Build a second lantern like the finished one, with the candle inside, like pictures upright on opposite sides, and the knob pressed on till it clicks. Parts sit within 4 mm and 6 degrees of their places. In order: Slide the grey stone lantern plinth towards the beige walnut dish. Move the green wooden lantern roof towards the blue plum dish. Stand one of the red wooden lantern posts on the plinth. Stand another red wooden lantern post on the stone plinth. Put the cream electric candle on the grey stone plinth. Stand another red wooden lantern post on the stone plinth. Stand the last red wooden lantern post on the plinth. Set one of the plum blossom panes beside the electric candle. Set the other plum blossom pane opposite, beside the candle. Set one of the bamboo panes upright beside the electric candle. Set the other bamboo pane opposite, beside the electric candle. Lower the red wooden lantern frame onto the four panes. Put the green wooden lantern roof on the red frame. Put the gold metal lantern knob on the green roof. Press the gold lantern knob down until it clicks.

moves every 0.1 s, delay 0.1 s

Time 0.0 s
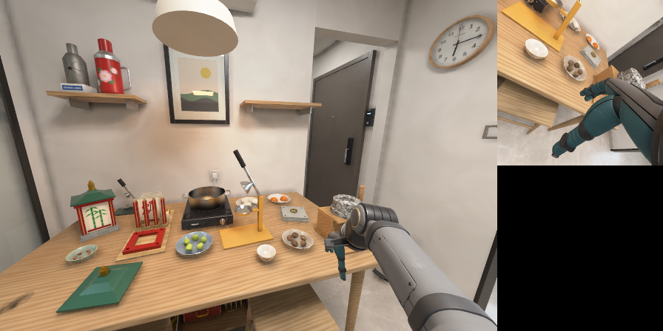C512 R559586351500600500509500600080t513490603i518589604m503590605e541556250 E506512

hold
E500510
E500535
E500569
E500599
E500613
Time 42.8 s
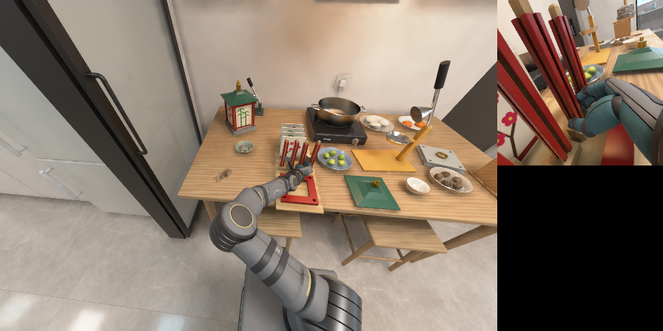C546 R560636390501545589600501498011t510526604i525549605m507551605e489585292 E506546

Rt504534483
Rt501517494i495492497m500493497
Rt500501500i500501500m504500500
Rt500499500m504501500
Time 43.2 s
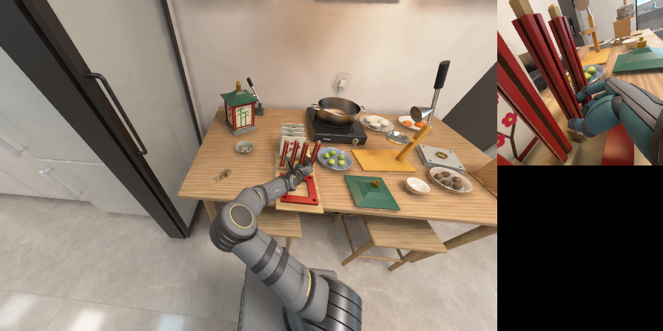C546 R560636390501545589600501498011t510526604i525549605m502551605e489585292 E506546

Ri501501500m502501500
Rt499499499i501502499m501502499
Rt500498500i501504500m501503500
Rt501493500i499510500m500510500
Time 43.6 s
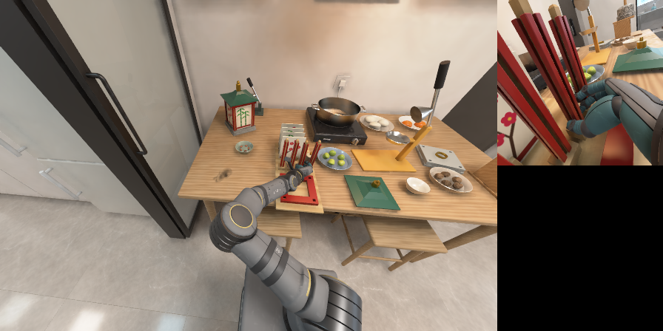C546 R560636390501545589600501498016t510523604i526551605m506553605e489586292 E506546

Rt502494500i497508500
Rt502496500i496505500
Ri496502501m499506501
Ri497501501m498506501
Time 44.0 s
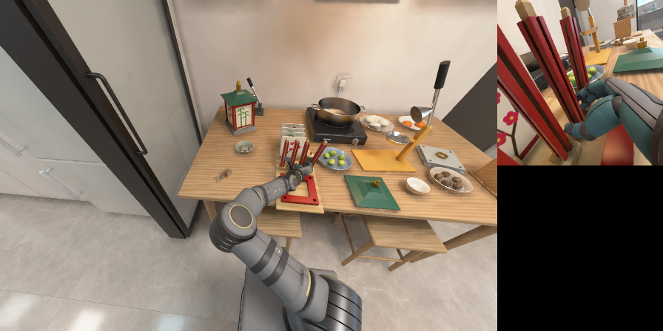C546 R560636391501545589600500499029t512518604i524560605m506559604e489586292 E506546

Rt500501500
R502500499
Rm499505501
R502499497
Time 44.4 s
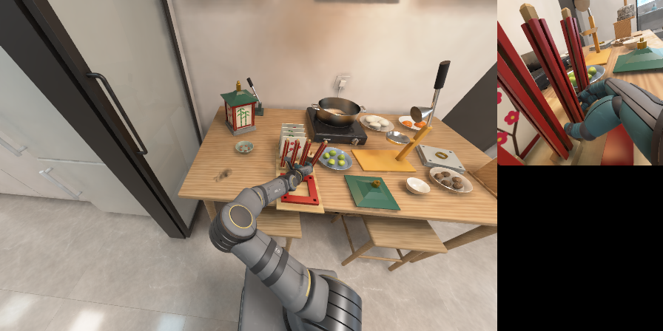C546 R560636391501545589600500499030t512518604i521561606m505560605e489586292 E506546

R502497495i499500500m500505501
R502493487
R501488477
R500486472m501500501
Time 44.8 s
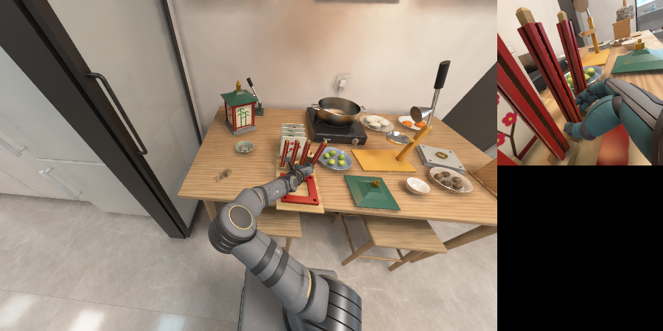C546 R560635389501545589600500498031t512518604i520561606m504564606e489584290 E506546

R500487475m501496500
R501492485
R501496493m500497499
hold
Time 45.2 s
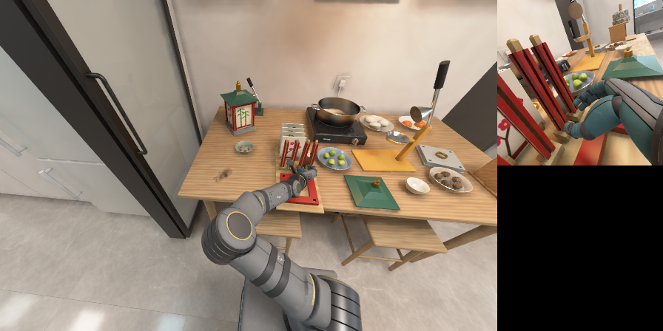C546 R560631380501545589600500499031t512518604i520561606m505562606e488578284 E506546

hold
hold
hold
hold
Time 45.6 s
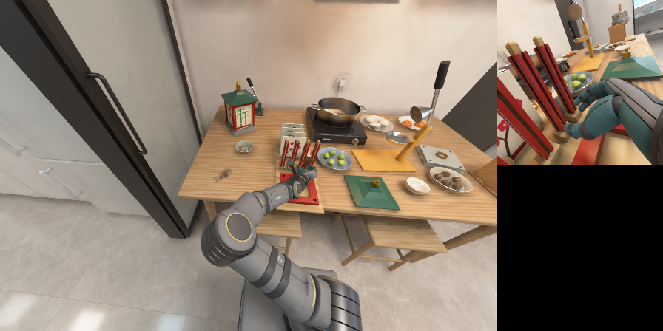C546 R560631379501545589600500499030t512518604i520561606m505561605e488577283 E506546

R500500501
hold
hold
R501500501
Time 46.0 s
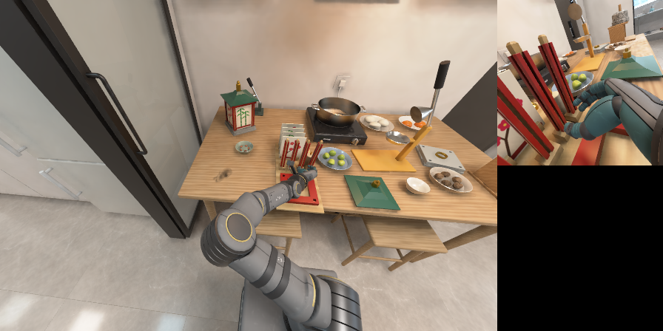C546 R560631380501545589600500499030t512518604i520561606m505561605e488578283 E506546

hold
hold
hold
hold
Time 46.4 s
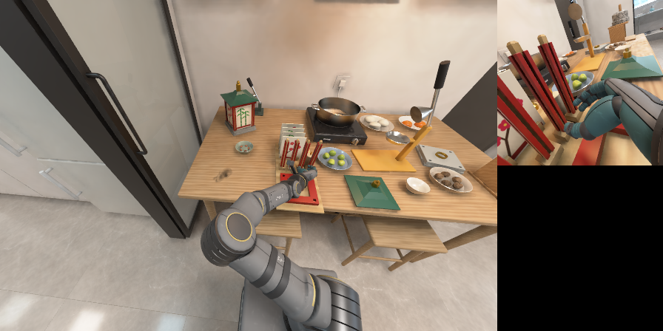C546 R560631380501545589600500499030t512518604i520561606m505561605e488578283 E506546

hold
hold
hold
hold
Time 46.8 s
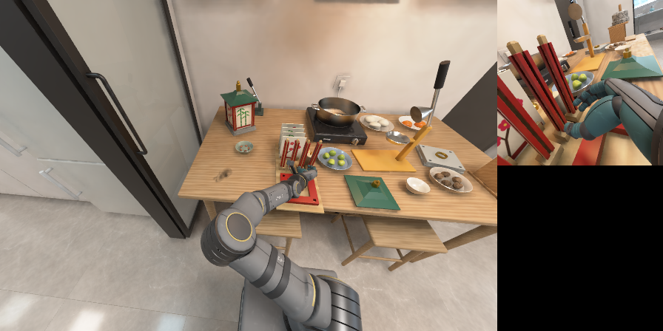C546 R560631380501545589600500499030t512518604i520561606m505561605e488578283 E506546

R501497500
R501492500e500493500
R501486500e500486500
R501479500e500479500
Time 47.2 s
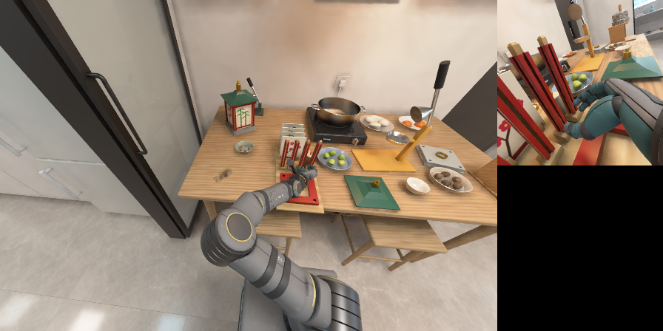C546 R560630380501545589600500499030t512518604i520561606m505561605e488577283 E506546

R501473500e500475499
R501470500e500472498
R501470500e500471498
R501473500e501473499
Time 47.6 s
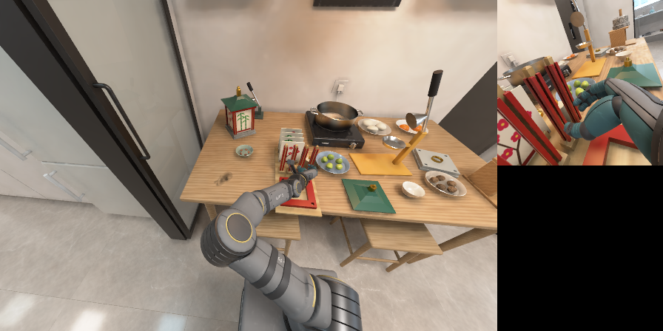C546 R560629380501545589600500499030t512518604i520561606m505561605e488577283 E506546

R501475500e500475500
R501476501e500476500
R501476501e500477500
R500477501e500477500
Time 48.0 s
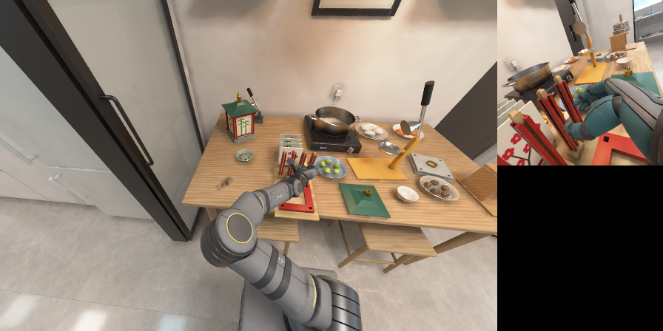C546 R560629380501545589600500499030t512518604i520561606m505561605e488577283 E506546

R500476500e500476500
R500476500e500475500
R501475500e500475500
R501476500e500476500
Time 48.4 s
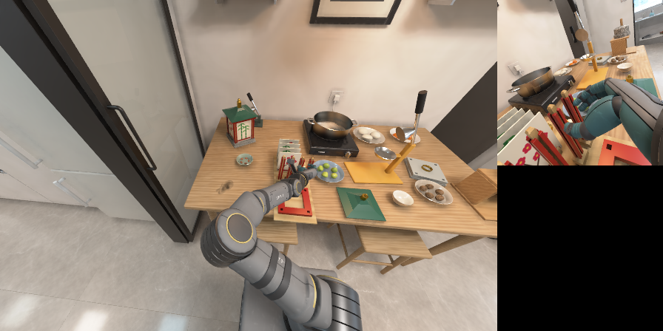C546 R560629380501545589600500499030t512518604i520561606m505561605e488577283 E506546

R501477500e500477501
R501477500e500476501
R501476500e500475501
R502475500e500475501
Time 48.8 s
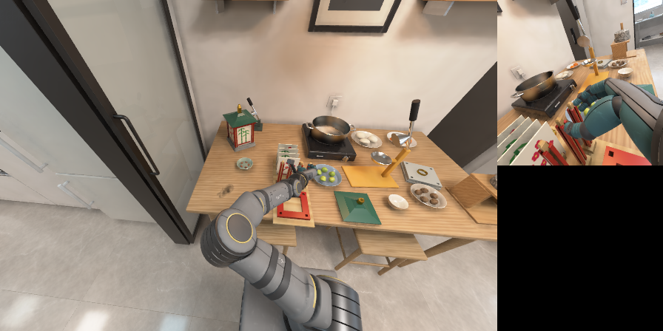C546 R560629380501545589600500499030t512518604i520561606m505561605e488577283 E506546

R501479500e499478502
R501486500e499484502
R501493501e499492502
hold
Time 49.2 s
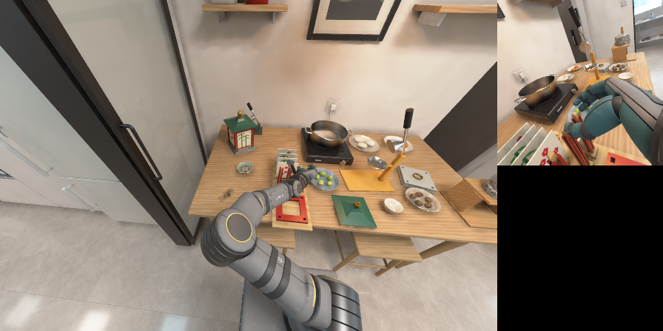C546 R560630380501545589600501499030t512518604i520561606m505561605e488578283 E506546

hold
hold
hold
hold
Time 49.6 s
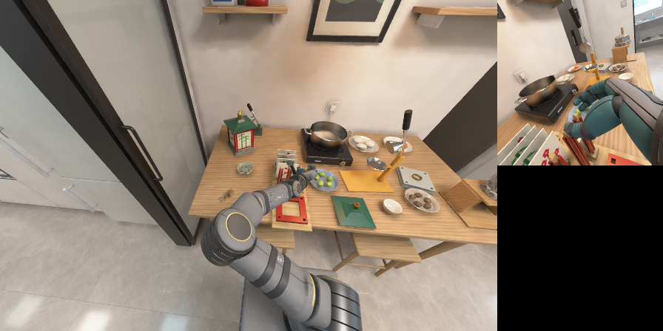C546 R560631380501545589600500499030t512518604i520561606m505561605e488578283 E506546

hold
R499500499498498500500t500499501m500501500
R497500499496495500500
R493500497492490500500t500499500
R490500497490486500500
R488500496488483499500
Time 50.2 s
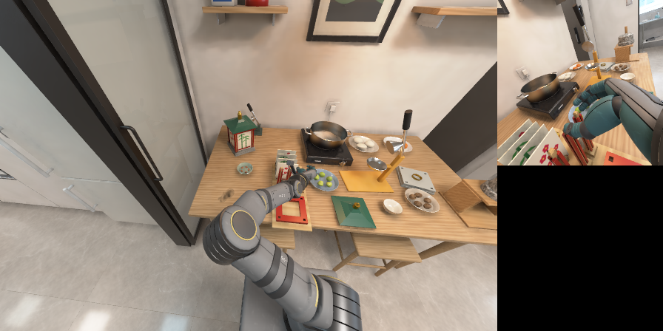C546 R559631379497549587600500504031t512517605i520561606m505562605e491573283 E506546

R487500496487481498500
R487501496486481497500
R486501496486481496500
R486501496487481496500
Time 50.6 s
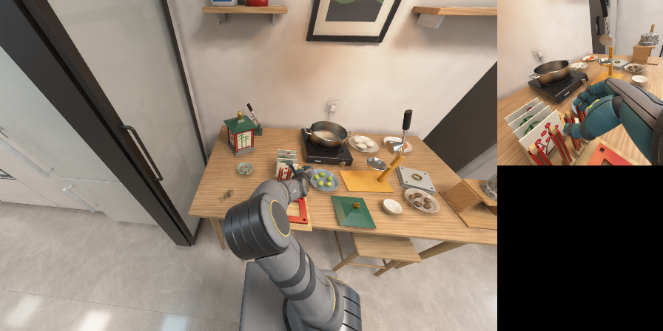C546 R553632377480562576597500525032t512517604i520561606m505562605e503559281 E506546

R485500496487481495500
R485500497488481495500
R485501497488481494500
R485501497488481493500
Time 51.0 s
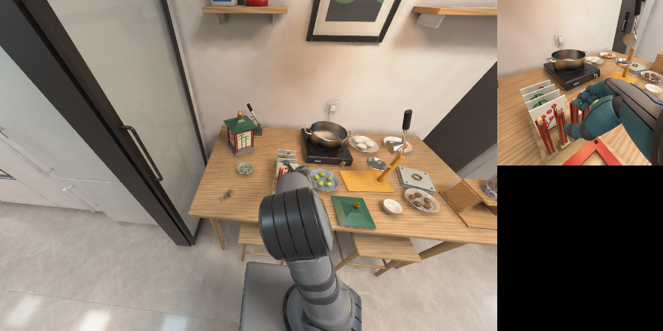C546 R547633375469574559589500546032t512517604i520561606m505562605e516550278 E506546

R485501496488481492500
R485501496489481491500
R484501497490481491500
R484501497490481491500i500501500
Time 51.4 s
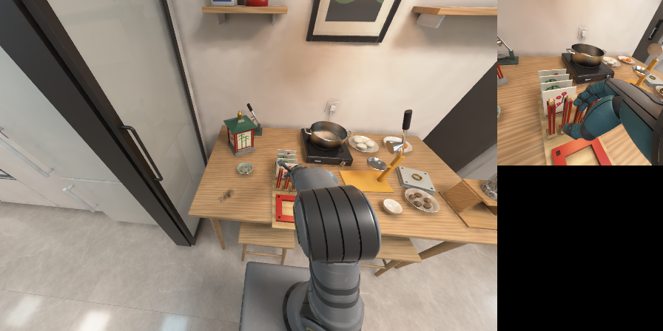C546 R542634374465585540576500565032t512517604i520561605m505562605e526546276 E506546

R485500498491481490500
R488500500492481489500
R491501504492481489500
R496502509492481489500
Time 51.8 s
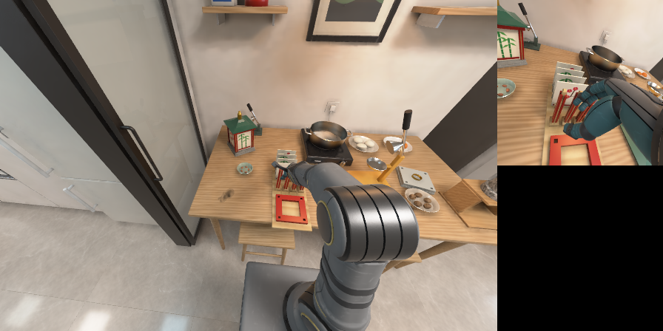C546 R537634372469592523559500581032t512517604i520562606m505562605e534545276 E506546

R502502514493481489500
R509503521494481488500
R516503526495481487500
R522503532496481487500
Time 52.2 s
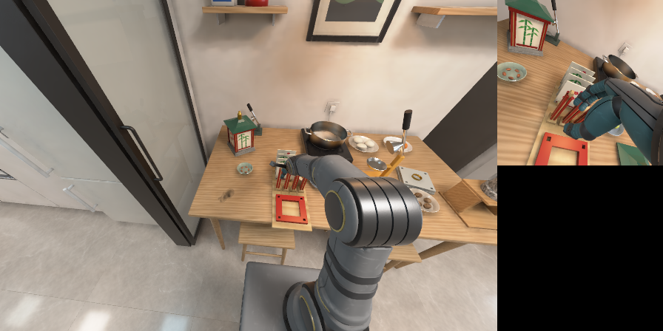C546 R537635376479597509539500592032t512517604i520562606m505562605e539547281 E506546

R526502535497482487500
R525502533498484489500
R521504527499487490500
R514507517500491494500
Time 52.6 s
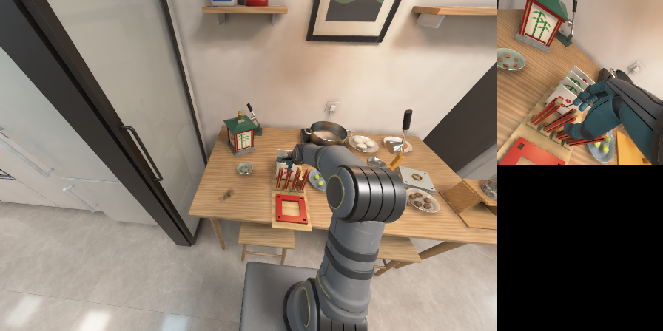C546 R545636387494600501518500598032t512517604i520562606m505562605e544552292 E506546

R508510509500495496500
R503509504
hold
hold
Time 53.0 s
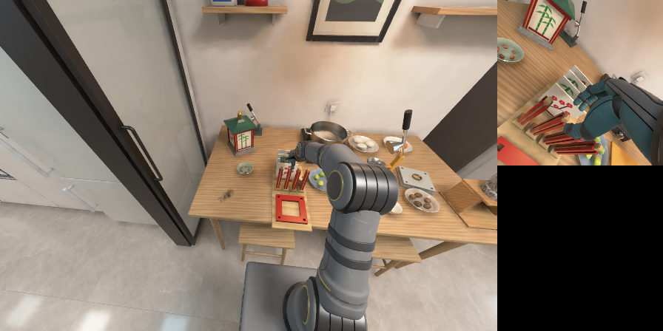C546 R549639392500600500509500600032t512517604i520562606m505562605e547555296 E506546

hold
R501506500
R501513501
R501523500
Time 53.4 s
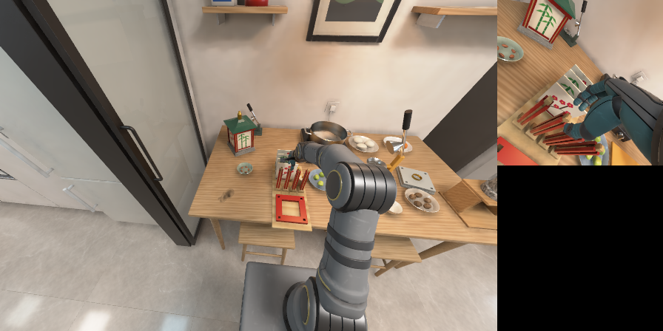C546 R549640392500600500509500600032t512517604i520562606m505562605e547556297 E506546

R501528500
R501527500
R501520500
hold
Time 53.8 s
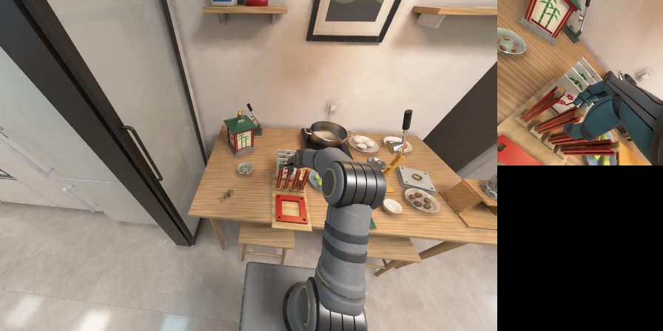C546 R549650392500600500509500600032t512517604i520562606m505562605e547559300 E506546

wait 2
R500500500
hold
Rt500502500i500497500m500497500
R501500500t500505500i500494500m500495500
Rm500495500
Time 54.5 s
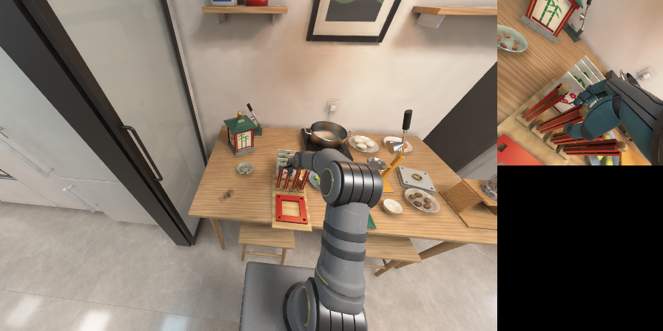C546 R549651392500600500509500600031t512517604i520561606m505561605e547560301 E506546

Rt500504500i500494500m500495500
Rt500503500i500494500m500495500
Rt500503500i500494500m500495500
Rt500504500i500494500m500495500
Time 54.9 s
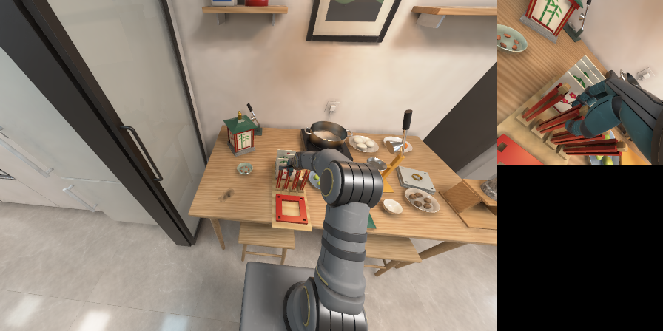C546 R549651392500600500509500600019t512522604i520554606m505555605e547560301 E506546

Rt500504500i500494500m500495500
Rt500499500i500499499m500497500
Rt501505499i499496499m500498499
Rt501512497i499495498m500497498
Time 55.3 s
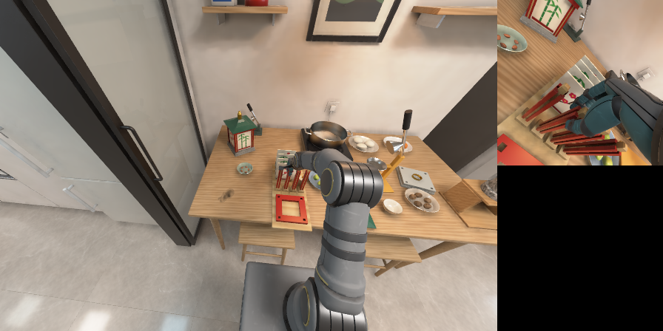C546 R549651392500600500509500600015t512522605i520550606m505550606e547560301 E506546

Rt502516495i499493497m500495497
R500498500
R501492500t501515496i499491497m499493497
R501485500t501514496
R501482500
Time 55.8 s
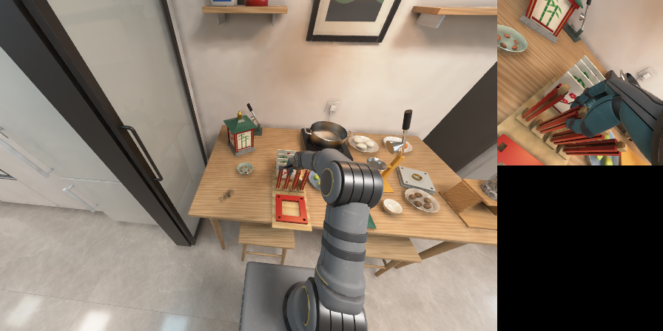C546 R549651392500600500509500600013t513525604i520550605m506550605e547559301 E506546

R500483500
R500489500
hold
R501498500
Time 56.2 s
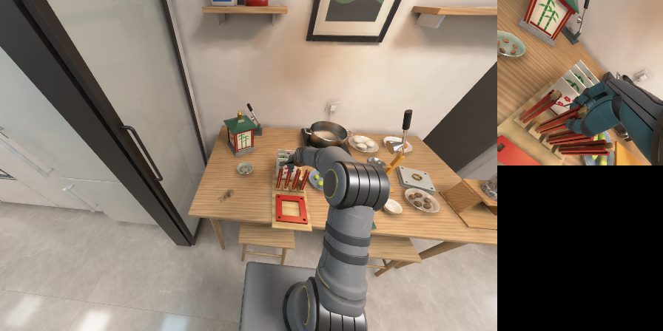C546 R549645392500600500509500600013t512524604i521549606m505550605e547557299 E506546

hold
hold
R501494495500501500500
R501488490
R502476480500503500500
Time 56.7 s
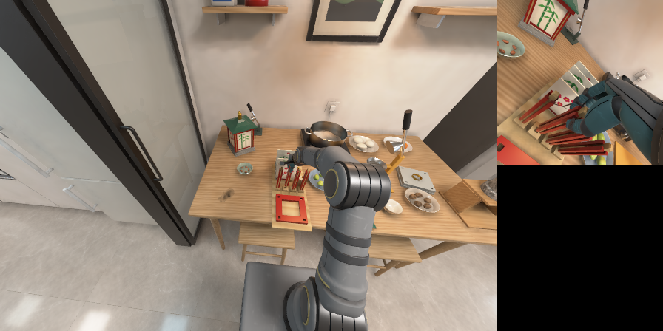C546 R549644392500600500510500600013t512524604i521549606m505550605e547557298 E506546

R505465472500505500500
R510456467499506501500
R514453466499507501500
R520452469499507501500
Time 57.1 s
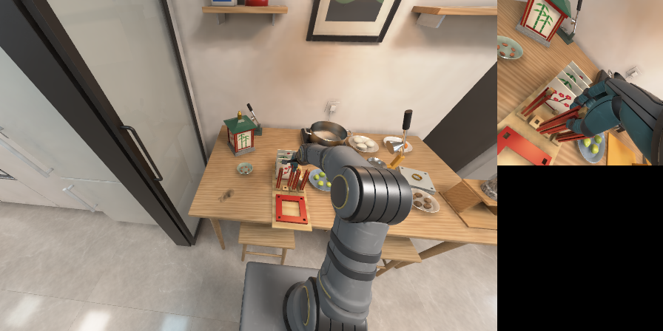C546 R551634383500600500515500599013t512524604i521549606m505550605e545550288 E506546

R523453472499507500500t503515496m500494498
R525457477499506500500
R524463482499505500500
R519474489
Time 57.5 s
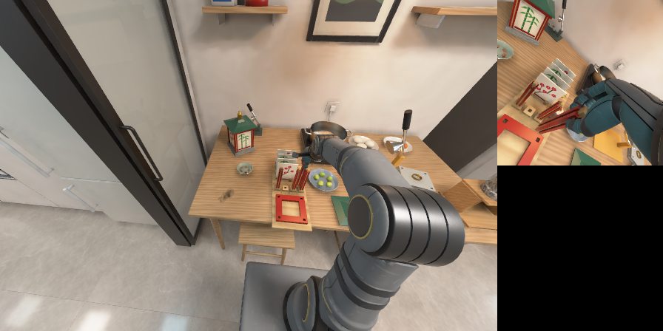C546 R558618373499600500523500597013t513524604i521549606m505550605e544544274 E506546

R514483494500502500500
R508491497
R504496499
hold
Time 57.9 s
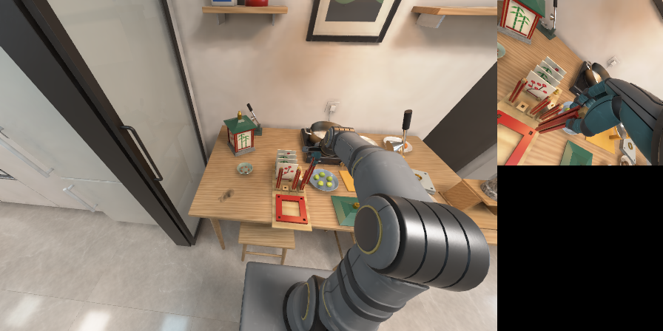C546 R563610370499600500526500597013t513524605i521549606m505550605e544543270 E506546

hold
hold
B500499500
B501494500
B502488500
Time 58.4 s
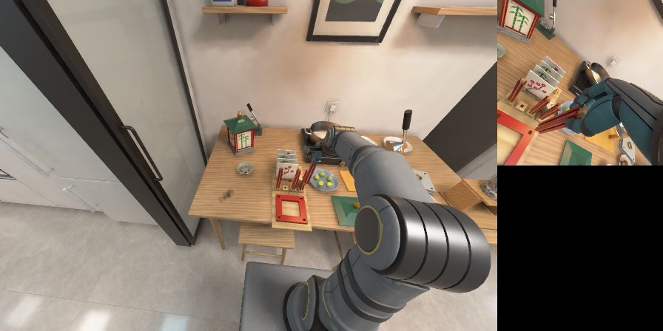C546 R564610370499600500526501597013t513524605i521549606m505550605e544543270 E506546

B504480500
B505473500
B506466500
B507461500
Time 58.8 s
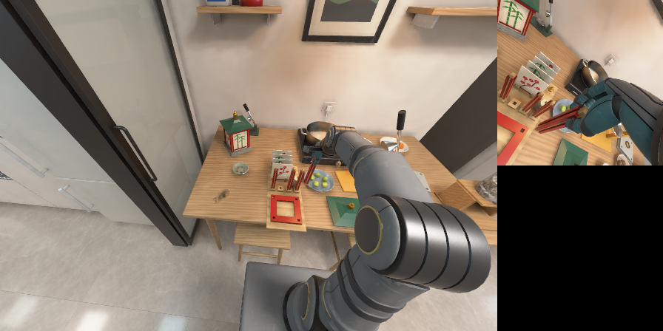C546 R564610370499600500526500597013t513524605i521549606m505550605e542543270 E506546

B508455501
B510449501
B510444500
B511439500
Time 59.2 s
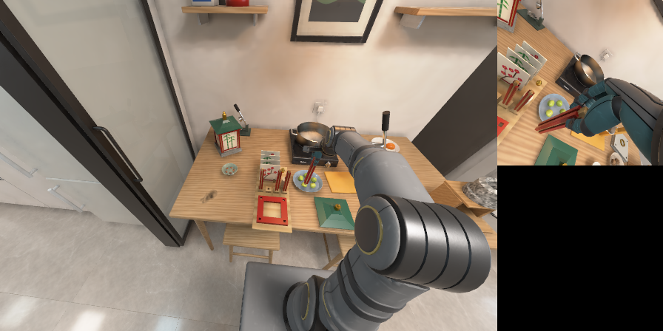C546 R564610370499600500526500597013t513524605i521549606m505550605e541543270 E506546

B512435500
B513431501
B513428500
B513425500
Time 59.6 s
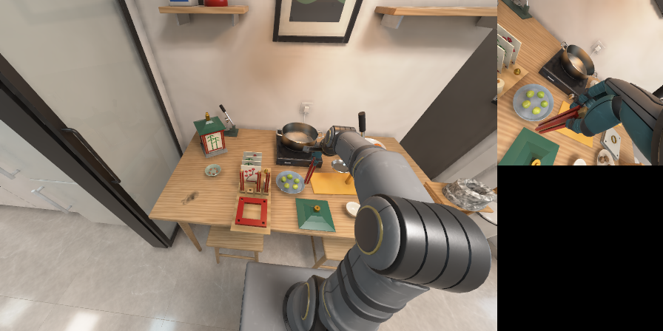C546 R564610370499600500526501597013t513524605i521549606m505550605e540543270 E506546

B514423500
B514422501
B514421501
B514421500
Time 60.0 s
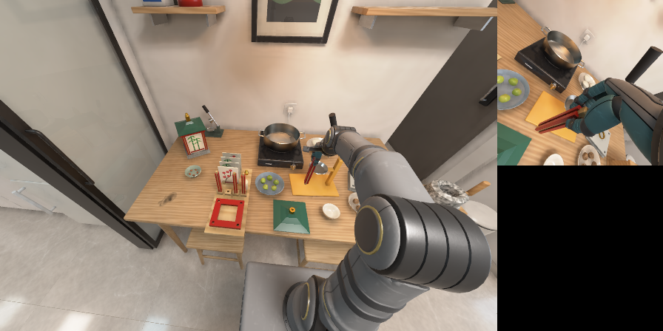C546 R564610370499600500526501597013t513524605i521549606m505550605e540543270 E506546

B514421500
B514423500
B514425501
B514428501
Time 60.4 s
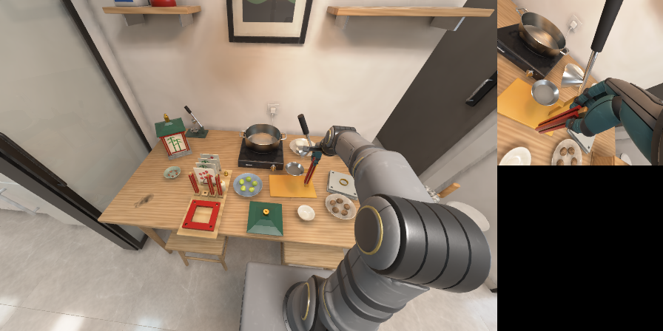C546 R563610370499600500526501597013t513524605i521549606m505550605e540543270 E506546

B513430500
B512434500
B511438500
B510443501
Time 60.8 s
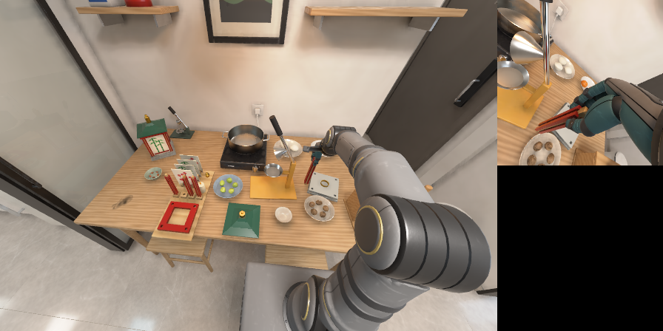C546 R563610370499600500526501597013t513524605i521549606m505550605e540543270 E506546

B509447500
B509453500
B508459500
B506466500
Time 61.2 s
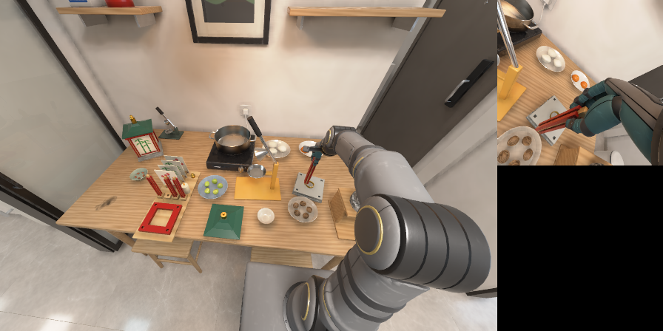C546 R563610370499600500526501597013t513524605i521549606m505550605e541544270 E506546

B505472500
B504479500
B503486500
B501493500
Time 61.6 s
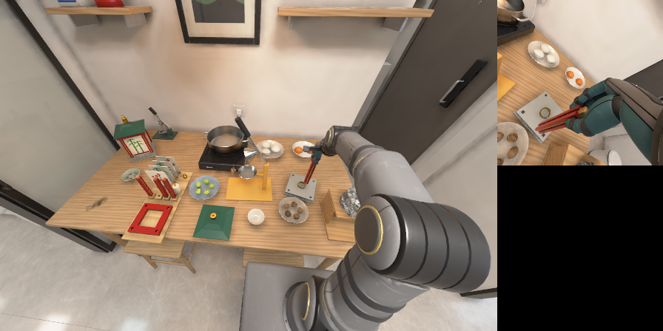C546 R563610370499600500526501597013t513524605i521549606m505550605e542544270 E506546

hold
hold
hold
hold
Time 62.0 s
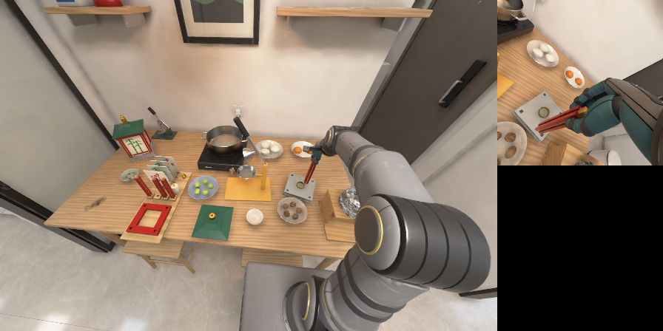C546 R564610370499600500526501597013t513524605i521549606m505550605e544543270 E506546

R504504505
R509509511500501500500
R517518521500503500500
R525526530500504500500
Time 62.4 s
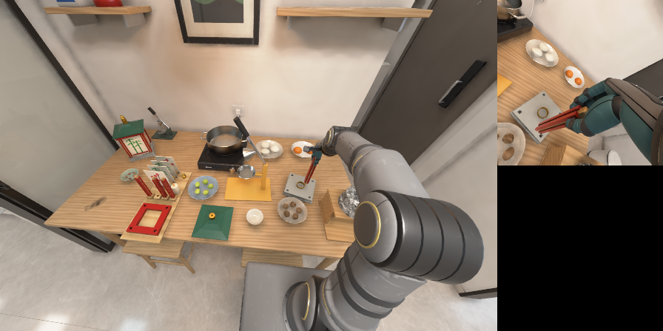C546 R565612372499600500526501596013t513524605i521549606m505550605e544544272 E506546

R530532536500505500500
R532535539500505499500
R532535540500506499500
R532535541500506499500
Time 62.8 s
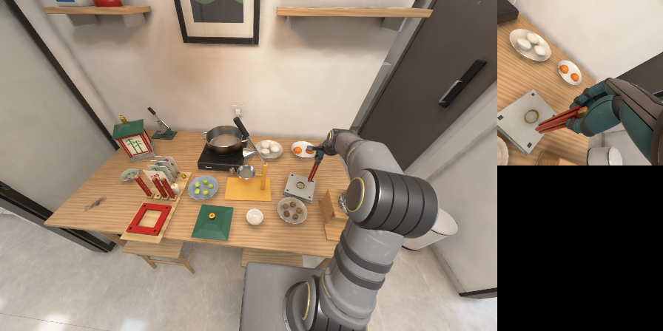C546 R575623384499600499532501595013t513524605i521549606m505550605e549549285 E506546

R533536541500506499500
R532536539500505500500
R528534534500504500500
R523530528501504500500
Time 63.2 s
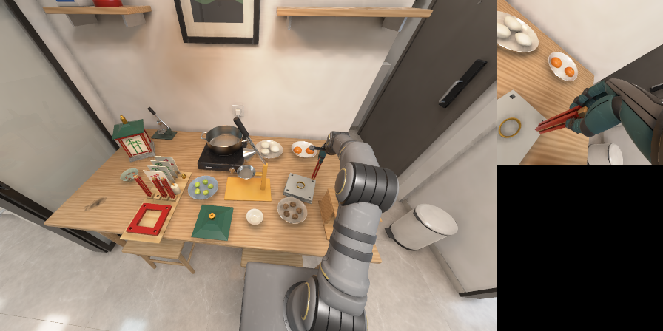C546 R586635398499600498538502592013t513524605i521549606m505550605e555562301 E506546

R515524517
R508518508
R502510502
hold
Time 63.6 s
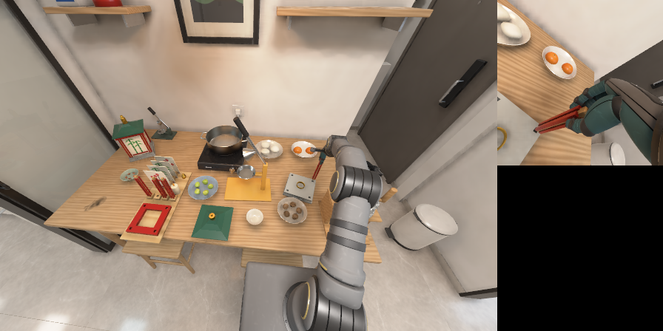C546 R591644404500600499541501591013t513524605i521549606m505550605e558572309 E506546

hold
hold
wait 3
Rt503515495i497491497m500494497
hold
